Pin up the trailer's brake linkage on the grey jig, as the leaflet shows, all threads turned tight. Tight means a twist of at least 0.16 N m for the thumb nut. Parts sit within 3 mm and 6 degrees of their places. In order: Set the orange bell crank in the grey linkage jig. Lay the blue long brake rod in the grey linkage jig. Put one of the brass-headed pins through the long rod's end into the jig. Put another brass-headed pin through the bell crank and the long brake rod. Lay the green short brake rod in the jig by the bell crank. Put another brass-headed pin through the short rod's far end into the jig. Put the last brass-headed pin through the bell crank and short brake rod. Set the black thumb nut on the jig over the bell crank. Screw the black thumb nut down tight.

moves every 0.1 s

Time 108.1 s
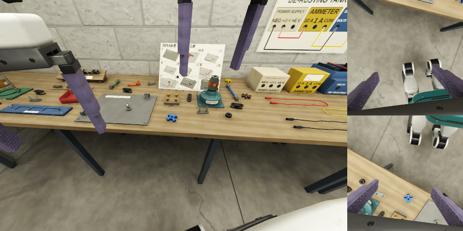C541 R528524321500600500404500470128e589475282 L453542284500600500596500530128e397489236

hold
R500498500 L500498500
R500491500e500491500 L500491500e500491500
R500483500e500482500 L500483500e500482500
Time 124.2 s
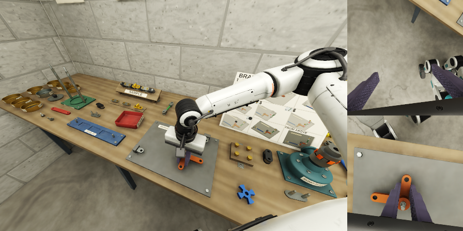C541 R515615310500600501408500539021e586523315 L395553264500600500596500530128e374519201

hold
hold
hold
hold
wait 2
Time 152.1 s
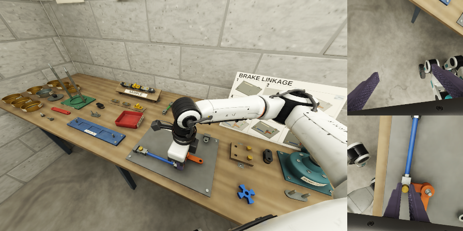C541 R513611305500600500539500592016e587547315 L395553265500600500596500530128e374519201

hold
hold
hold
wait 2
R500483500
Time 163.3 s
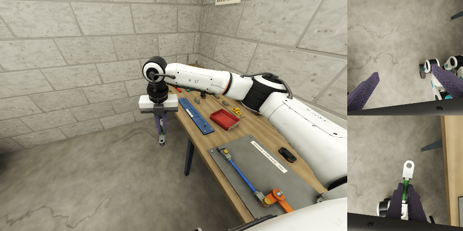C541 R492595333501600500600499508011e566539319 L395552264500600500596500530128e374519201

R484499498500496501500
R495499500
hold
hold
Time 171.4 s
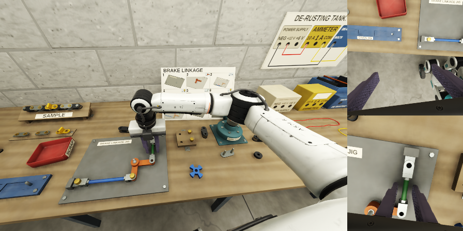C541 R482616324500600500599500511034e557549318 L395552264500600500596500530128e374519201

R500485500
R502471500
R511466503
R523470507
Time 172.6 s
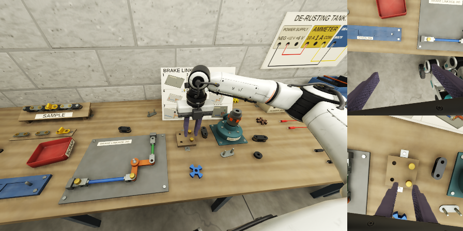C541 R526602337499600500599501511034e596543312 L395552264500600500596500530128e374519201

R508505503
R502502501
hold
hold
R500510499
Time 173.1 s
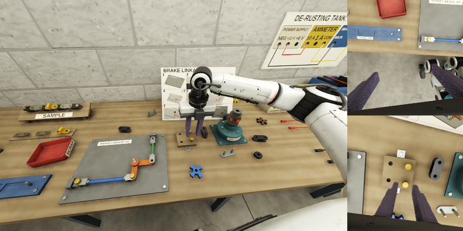C541 R527603337500600500599500511034e597543312 L395552264500600500596500530128e374519201

R501520499
R502521499
R501517500
R500510500
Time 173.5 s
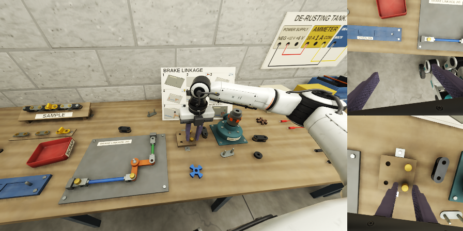C541 R527611337500600500599500511034e598546311 L395552264500600500596500530128e374519201

hold
hold
R500500500500500500466
hold
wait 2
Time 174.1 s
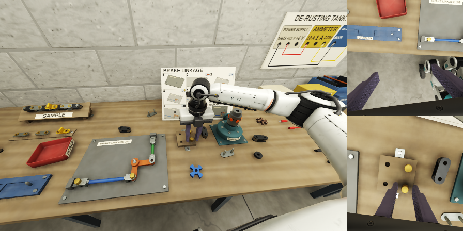C541 R527612337500600500599500511034e598547311 L395552264500600500596500530128e374519201

hold
hold
hold
hold
R500485500
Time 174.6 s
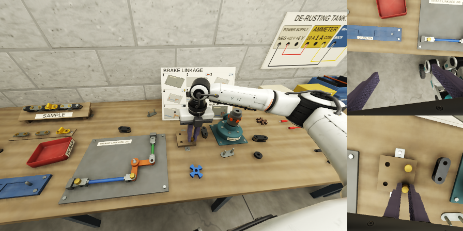C541 R527611337500600500599500511016e598547311 L395552264500600500596500530128e374519201

R498470500
R488465500
R474469499
R458480499
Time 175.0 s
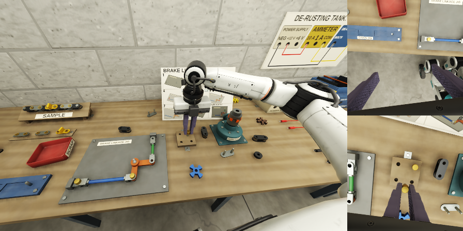C541 R519597337500600500599500511016e593542314 L395552264500600500596500530128e374519201

R446491499
R441497499
R440498499
R441499499
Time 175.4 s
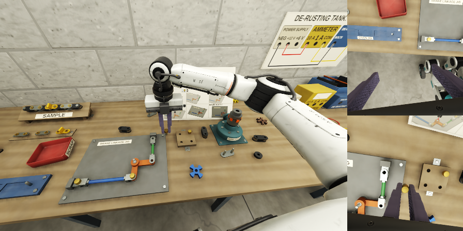C541 R494596336501600499599499511016e569540319 L395552264500600500596500530128e374519201

R446500499
R464506500
R483511500
R495509501
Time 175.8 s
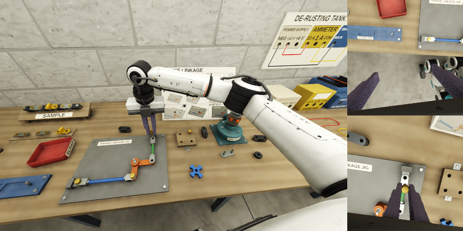C541 R480599336500600500599500511016e553540318 L395552264500600500596500530128e374519201

R499504501
hold
hold
R500508505
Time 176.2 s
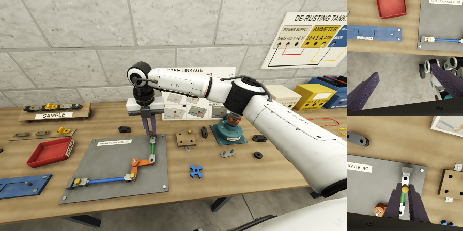C541 R480599336500600500599500511016e553541318 L395552264500600500596500530128e374519201

R499516509
R499517507
R499513503
R500511501
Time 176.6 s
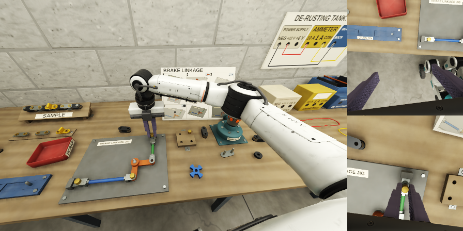C541 R480606339500600500599500511016e552543318 L395552264500600500596500530128e374519201

R500511500
R500511500
R500510500
hold
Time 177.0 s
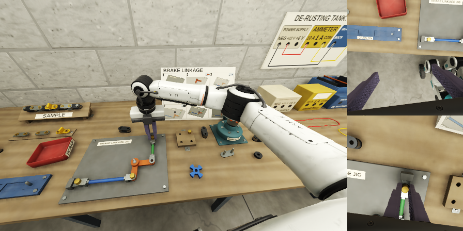C541 R480611339500600500599500511016e552546318 L395552264500600500596500530128e374519201

R500501501
R500501501
hold
R500501501500500500518
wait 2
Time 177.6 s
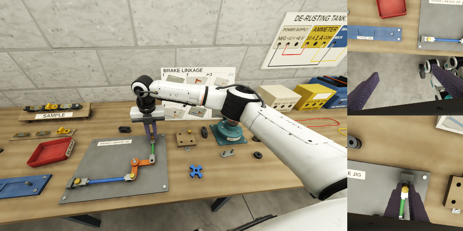C541 R480611339500600499599500511016e552546318 L395552264500600500596500530128e374519201

hold
hold
hold
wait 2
R502488500
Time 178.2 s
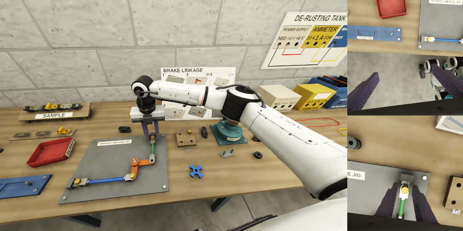C541 R480611339500600500599500511034e552546318 L395552264500600500596500530128e374519201

R506478501
R518476504
R530482507
R543490510
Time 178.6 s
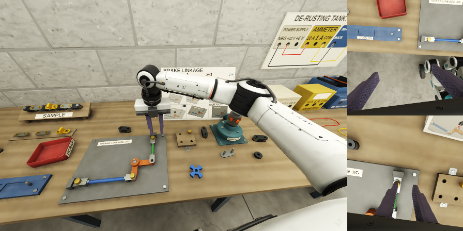C541 R488602341500600500599500511034e559542319 L395552264500600500596500530128e374519201

R550497511
R553500512
R553500512
R552500512
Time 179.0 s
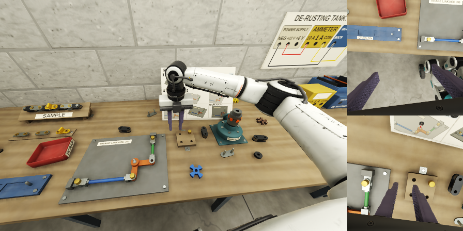C541 R510601346500600500599500511034e580542318 L395552264500600500596500530128e374519201

R547501511
R533504507e526497492
R518507504
R507505502
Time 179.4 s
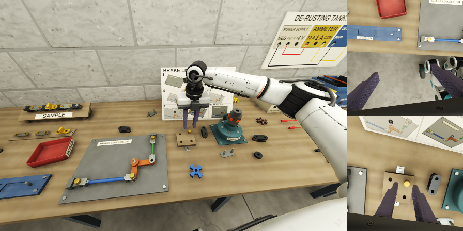C541 R525602349500600500599500511034e592541314 L395552264500600500596500530128e374519201

hold
hold
hold
R500510500
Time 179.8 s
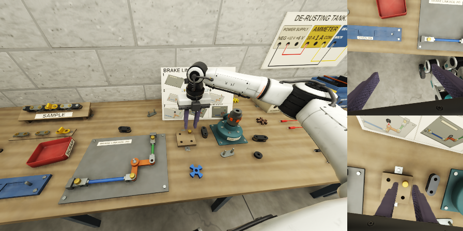C541 R526603349500600500599500511034e592542314 L395552264500600500596500530128e374519201

R501519500
R501521500
R500517500
R500510500
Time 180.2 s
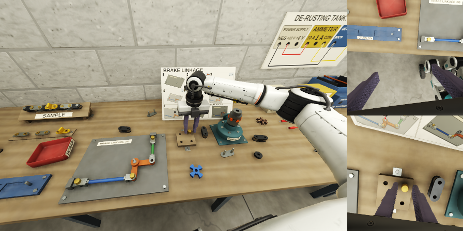C541 R526612349500600500599500511034e592545314 L395552264500600500596500530128e374519201

R500503500
hold
R500500500500501500466
hold
hold
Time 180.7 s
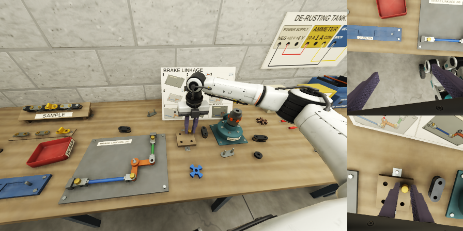C541 R526612349500600500600500510017e592545314 L395552264500600500596500530128e374519201

hold
hold
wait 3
R500485500
R498470498
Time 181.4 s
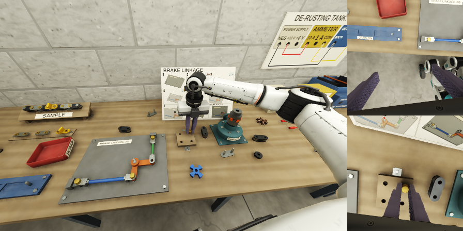C541 R526610349500600500600500510016e592544314 L395552264500600500596500530128e374519201

R491465491
R482469483
R470481472
R462492463
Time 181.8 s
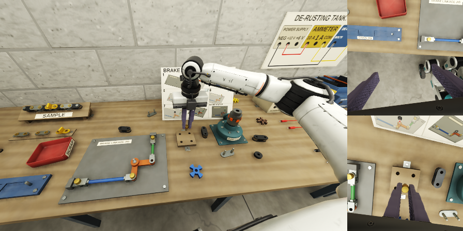C541 R518597342500600500600500510016e588540316 L395552264500600500596500530128e374519201

R458497458
R457498458
R457498458
R458499458
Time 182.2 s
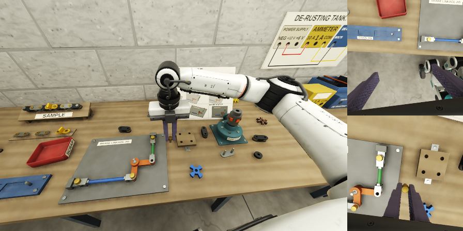C541 R500596323501600500600499510016e573540319 L395552264500600500596500530128e374519201

R459499459
R462500463
R474506475
R488511488
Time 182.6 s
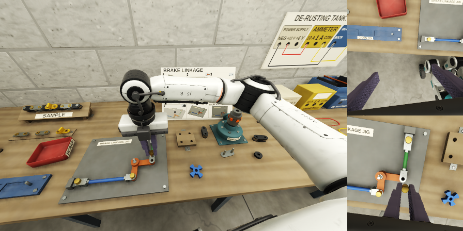C541 R484597308501600500600499510016e558540319 L395552264500600500596500530128e374519201

R497509497
hold
R500501500
hold
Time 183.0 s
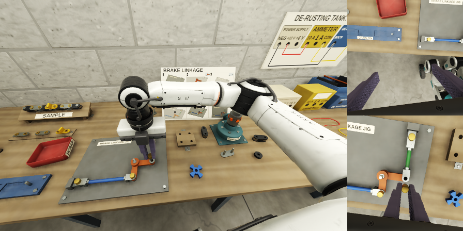C541 R483599307500600500600500510016e557541319 L395552264500600500596500530128e374519201

R500501501
R500508505
R499516508
R499516507
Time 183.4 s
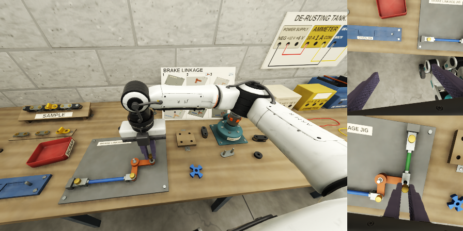C541 R483604310500600499600500510016e557543319 L395552264500600500596500530128e374519201

R500512503
R500511501
R500511500
R500510500
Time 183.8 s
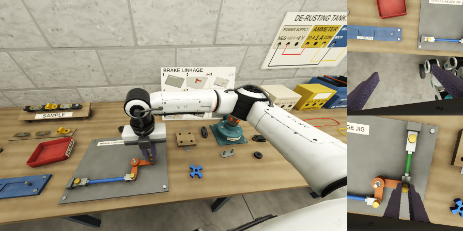C541 R483608310500600500600500510016e558546318 L395552264500600500596500530128e374519201

R500510500
R500506500
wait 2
R500501500500500500518
hold
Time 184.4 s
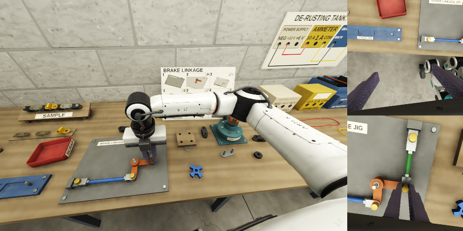C541 R483610310500600500600500510016e558547318 L395552264500600500596500530128e374519201

hold
hold
hold
hold
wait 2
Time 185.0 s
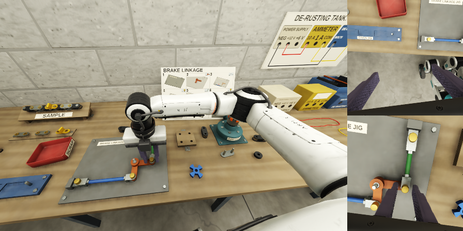C541 R483611310500600500600500510034e558547318 L395552264500600500596500530128e374519201

R504486500500498500500
R510473501500494500518
R527475503500486500500
R546485504500477500500
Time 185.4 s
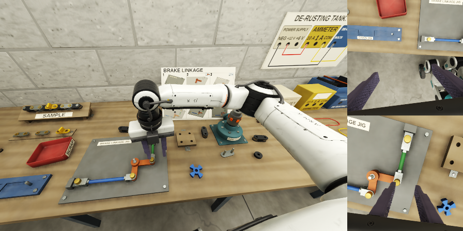C541 R492602311500600500597500525052e563543319 L395552264500600500596500530128e374519201

R559494505500470500500
R564498505500467500500
R565500505500467499500
R566500505500467499500
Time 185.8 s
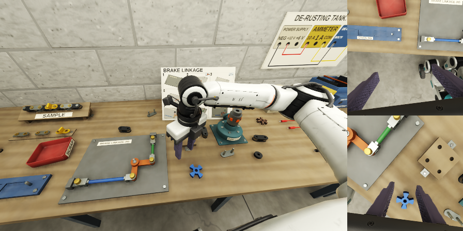C541 R519601313499600501573500568052e591542314 L395552264500600500596500530128e374519201

R566500505499466499500e563496469
R566500505499466499500e561495462
R566501505500466499500e556495456
R565501505500466499500e550495452
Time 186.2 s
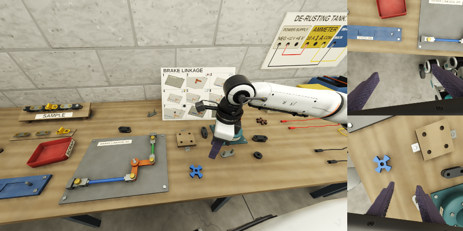C541 R548601315499600500531500595052e618541298 L395553264500600500596500530128e374519201

R565500506500466499500e543493449
R566500506500466499500
R566500506500466499500
R565500505500466499500
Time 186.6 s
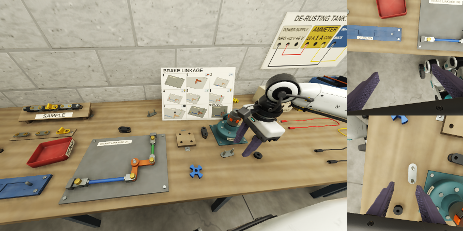C541 R577601318499600500480500598052e635538274 L395553264500600500596500530128e374519201

R564500505500467499500
R560501505500469499500
R542507504500478499500
R521512502500488499500e503502491
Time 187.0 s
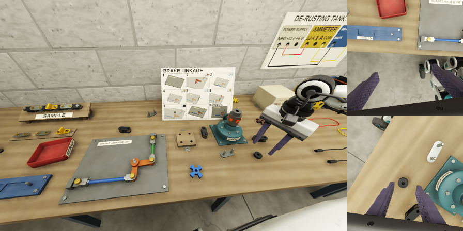C541 R599603320499600500445500584052e641534258 L395553264500600500596500530128e374519201

R508509501500495499500
R502503501
hold
hold
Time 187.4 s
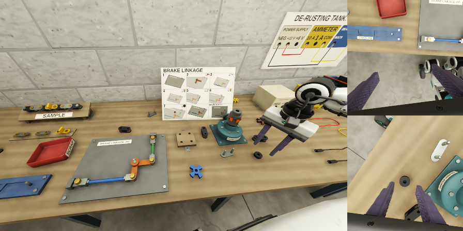C541 R600604320499600500443500582052e641535257 L395552264500600500596500530128e374519201

hold
hold
R499512499
R499523498
R500525498
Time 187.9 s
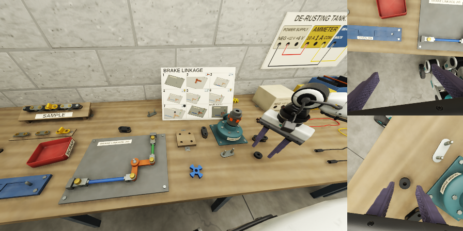C541 R600609320500600500443500582052e641535257 L395552264500600500596500530128e374519201

R500521499
R500518500
R499514500
R500508500
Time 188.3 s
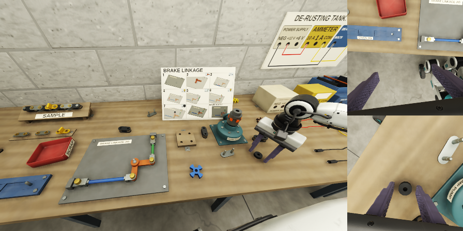C541 R600617319500600500443500582052e641535258 L395552264500600500596500530128e374519201

hold
hold
R500500500500500500460
R499500500500500500460
R499500500500500500460
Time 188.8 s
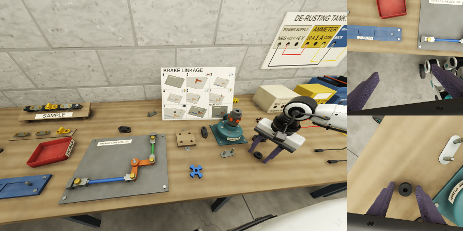C541 R600618319500600500443500582044e641535258 L395552264500600500596500530128e374519201

R500499500500500500460
R500499500500500500490
R500500500500500500490
R500500500500500500490
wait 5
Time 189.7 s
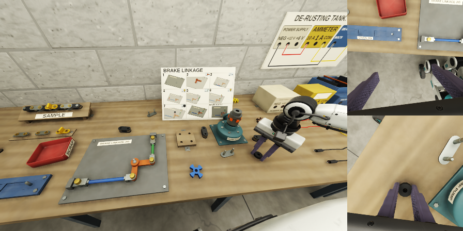C541 R600618319500600500443500582029e641535258 L395552264500600500596500530128e374519201

R500483500
R498466500500499500500
R488459499500494500500
R475463498500489500500
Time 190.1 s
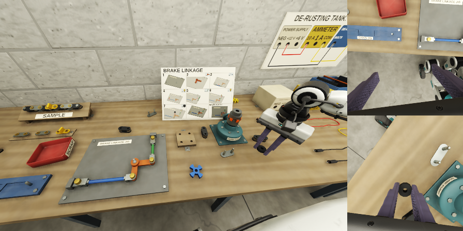C541 R596604319500600500438499579029e641535257 L395552264500600500596500530128e374519201

R458477497500481500500
R443490497499475500500
R436497496499472500500
R434498496500471500500
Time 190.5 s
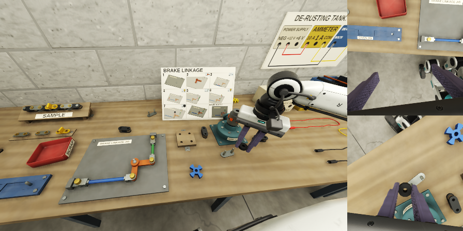C541 R571599317500600500413500550029e635538274 L395552264500600500596500530128e374519201

R434498496500471500500e468505555 Le500500500
R434498496500471501500e461501554
R434497496500471501500e455503551
R435497495500471501500e449505547
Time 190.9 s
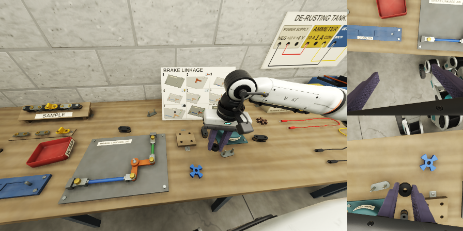C541 R542598315501600500400501508029e618539298 L395552264500600500596500530128e374519201

R435498496500471501500e443503542
R434498496500471501500e441501536
R434497496500471501500e436498530
R434497496500472501500 Le500500500
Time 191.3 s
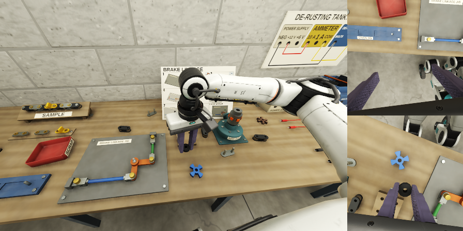C541 R514596314501600500407501464029e591538315 L395551264500600500596500530128e374518201

R434497495500472501500e437498516
R434497495501471501500
R434499496500471501500
R434497497500471501500
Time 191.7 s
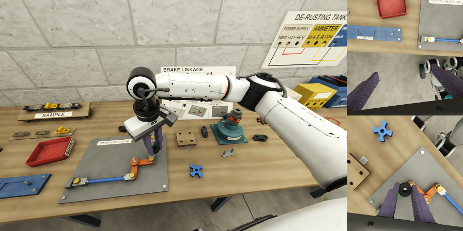C541 R485595311501600499431500428029e562538319 L395551264500600500596500530128e374518201

R436497496501471502500
R440499497501473502500
R458506498500482501500
R478512500500491501500
